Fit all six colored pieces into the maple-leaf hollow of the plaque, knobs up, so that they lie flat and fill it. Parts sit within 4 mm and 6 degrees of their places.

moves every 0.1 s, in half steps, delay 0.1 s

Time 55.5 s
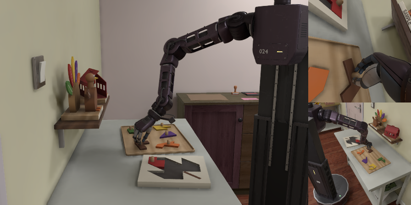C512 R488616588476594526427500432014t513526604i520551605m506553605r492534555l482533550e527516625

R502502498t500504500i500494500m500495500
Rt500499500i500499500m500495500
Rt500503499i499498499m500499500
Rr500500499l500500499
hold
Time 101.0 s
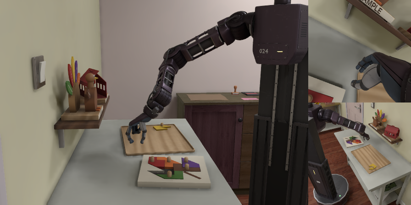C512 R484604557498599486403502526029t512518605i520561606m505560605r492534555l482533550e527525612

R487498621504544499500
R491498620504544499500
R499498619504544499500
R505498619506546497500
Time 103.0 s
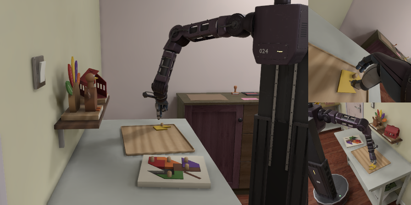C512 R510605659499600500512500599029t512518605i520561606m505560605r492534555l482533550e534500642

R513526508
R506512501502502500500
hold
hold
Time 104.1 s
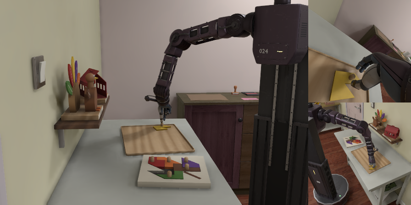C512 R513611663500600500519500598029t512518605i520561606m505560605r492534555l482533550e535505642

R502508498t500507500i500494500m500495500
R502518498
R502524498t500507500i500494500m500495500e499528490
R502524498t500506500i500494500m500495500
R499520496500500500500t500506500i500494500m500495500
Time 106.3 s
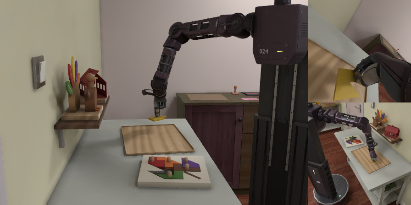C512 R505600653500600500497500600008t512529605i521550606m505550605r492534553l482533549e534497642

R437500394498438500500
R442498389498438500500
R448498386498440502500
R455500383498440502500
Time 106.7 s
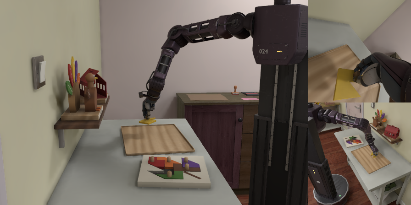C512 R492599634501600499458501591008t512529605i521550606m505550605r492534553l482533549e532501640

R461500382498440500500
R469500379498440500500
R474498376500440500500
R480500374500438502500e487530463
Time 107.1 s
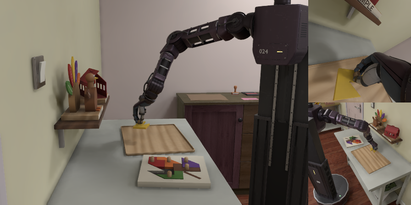C512 R484599612501600499427501568008t512529605i521550606m505550605r492534553l482533549e531508635

R486498373498438500500e486528462
R492498372498438500500
R500498373498440500500
R508500372498440500500
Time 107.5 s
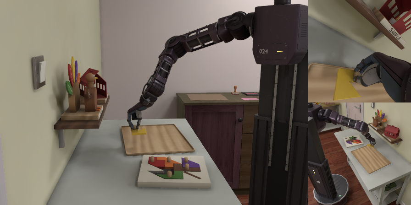C512 R481599588501600499406502534008t512529605i521550606m505550605r492534553l482533549e529514628

R514500373498440500500
R520500372500440500500
R528498371500440500500
R535498374500440500500
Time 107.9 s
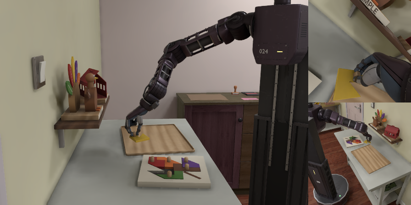C512 R483600565502600500400502496008t512529605i521550606m505550605r492534553l482533549e527520620

R541498375498438500500e490516443
R549500376498438498500
R556498379500440498500
R562500382500440500500
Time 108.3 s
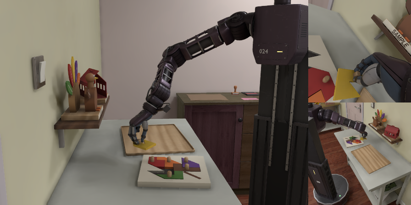C512 R489600541502600500409502458008t512529605i521550606m505550605r492534553l482533549e525524609

R567500386500440500500
R568508397500444500500
R564516412500450500500e503510435
R551528434500462500500
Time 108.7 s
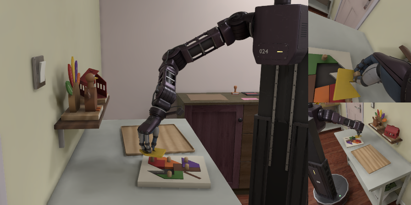C512 R501600520502600501432503427008t512529605i521550606m505550605r492534553l482533549e525527597

R533536459498476500500
R518534481
hold
R504506499500500500500
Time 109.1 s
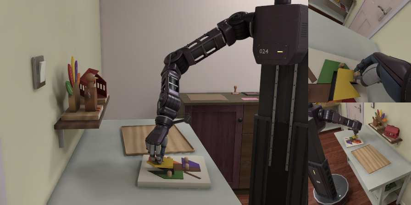C512 R508606510502600501447502415008t512529605i521550606m505550605r492534553l482533549e527530588

hold
hold
hold
hold
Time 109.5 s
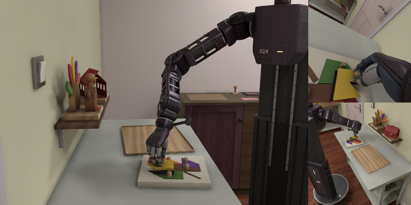C512 R508607510502600501447502415008t512529605i521550606m505550605r492534553l482533549e527530588

R502498502
R503498504
hold
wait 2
R502504502497500496500
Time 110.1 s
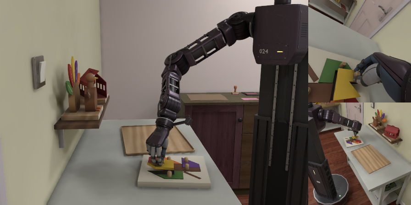C512 R508607511502600501447502415008t512529605i521550606m505550605r492534553l482533549e527530588

R500508502493500493500
R501516504493500493500
R498520502493500495500
hold
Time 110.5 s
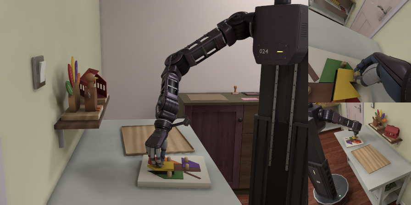C512 R508609511506600498447501415008t512529605i521550606m505550605r492534553l482533549e527531589

R502506500
hold
hold
R502498500
R502500500
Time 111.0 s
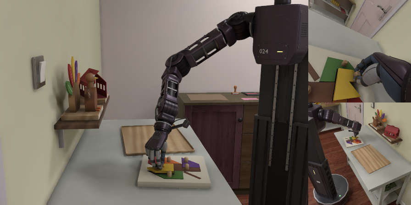C512 R508611511507600497447501415008t512529605i521550606m505550605r492534553l482533549e528532588

R502502500
R502506500498500498500
R502508500
R502510500
R502510500
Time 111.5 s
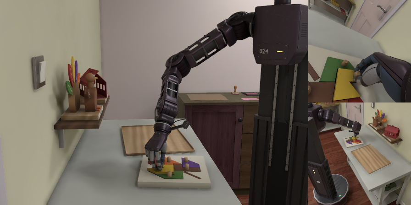C512 R508612511507600496447500415008t512529605i521550606m505550605r492534553l482533549e528532588

R502510500
R502508500
hold
R502502500
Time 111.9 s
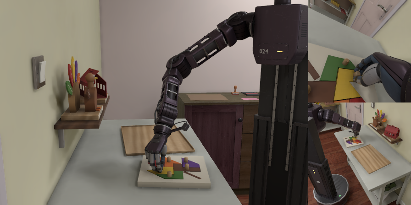C512 R508614511507600496447500415008t512529605i521550606m505550605r492534553l482533549e529533587

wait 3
R502500500t501502500i500498500
R502498500t501500500i500499500m500499500
R502494500t500498500i500502500m500502500
R502490500t500496500i500504500m500505500
R502474500t500490499i500510499m500511500r500500501
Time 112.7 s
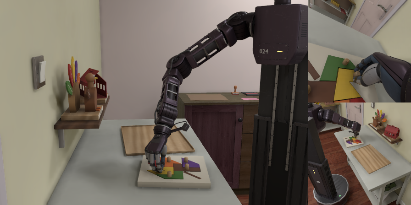C512 R508614511507600496447500415010t512528605i521551606m505550605r492534553l482533549e529533587

R504456501i499510499m500509500l500500501
R505432503i499506499m500505500r500500502
R509414507t501498500
R518396516i500499500e470446547
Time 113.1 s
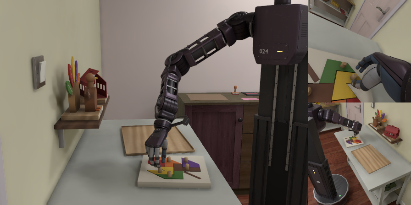C512 R508607511507600496447500415029t512519604i520561605m505560605r492534555l482533549e527530590

R534396529
R553420549
R567454563
R570482565
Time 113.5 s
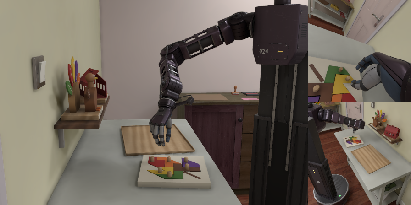C512 R513589516507600495447500415029t513518604i520560605m505560605r492534555l482533550e523521601

R558494554
R537500533
hold
hold
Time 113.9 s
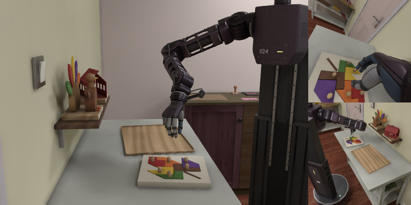C512 R524586526507600495447500415029t513518604i520560605m505560605r492534555l482533550e524520611

hold
hold
hold
hold
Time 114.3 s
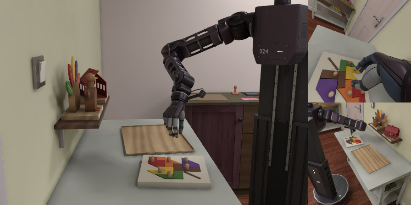C512 R524587526507600496447500415029t513518604i520560605m505560605r492534555l482533550e524520611

R502500500
hold
hold
hold
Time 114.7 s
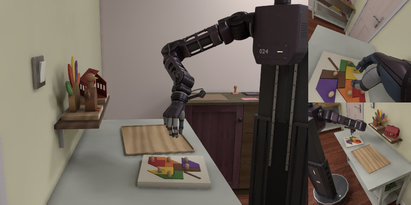C512 R524587526507600496447500415029t513518604i520560605m505560605r492534555l482533550e524520611

hold
hold
hold
hold
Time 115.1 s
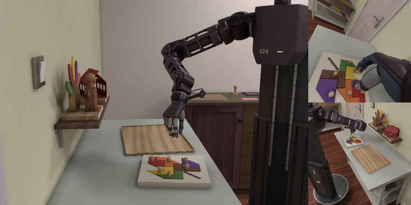C512 R524587526507600496447500415029t513518604i520560605m505560605r492534555l482533550e524520611

done
